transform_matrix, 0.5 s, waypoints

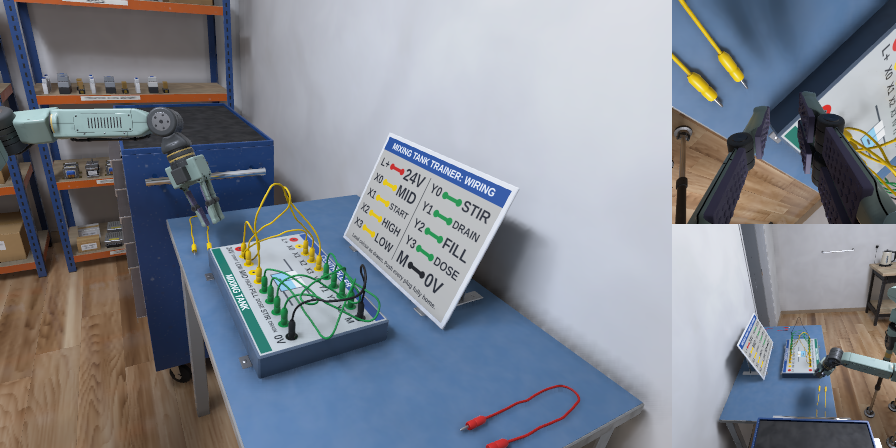R 726 -7 103, 14 -46 -88, 52 -72 46, 25. Base. Camera 235 -882 560, 67 61 -43, 70 -72 6
matrix: 0.843 0.519 0.139 0.726 0.520 -0.722 -0.457 -0.007 -0.137 0.458 -0.878 0.103; gripper: 0.025
base: 0.000 0.000 0.000

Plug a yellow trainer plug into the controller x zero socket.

matrix: 0.490 0.870 -0.048 0.738 0.839 -0.486 -0.243 0.027 -0.235 0.079 -0.969 0.082
